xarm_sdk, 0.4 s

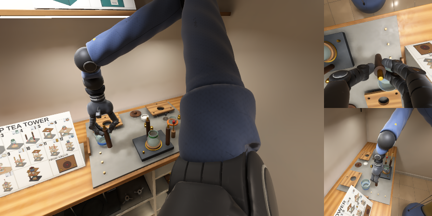R 612 -454 992, 1 0 -100, 77 64 1, 14, tips 0 -18 176, 15 18 177, -15 19 178. Base. Head -62 32. Camera 97 -86 1482, 40 -75 -53, -88 -47 0
arm.set_servo_cartesian([611.5, -453.9, 991.9, 179.5, 0.1, 130.0])
arm.set_gripper_position(76)
arm.move_thumb(0.0, -17.9, 175.9)
arm.move_index(15.2, 17.7, 177.3)
arm.move_middle(-15.2, 18.5, 177.8)
base.move(0.0, 0.0, 0.0)
head.move(-62.0, 31.9)

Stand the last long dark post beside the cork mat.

arm.set_servo_cartesian([528.0, -490.5, 1006.2, 180.0, -0.1, 129.9])
arm.set_gripper_position(0)
arm.move_thumb(0.0, -6.9, 171.0)
arm.move_index(15.2, 9.7, 174.4)
arm.move_middle(-15.2, 7.5, 173.8)
base.move(0.1, 0.1, 0.0)
head.move(-61.9, 32.0)
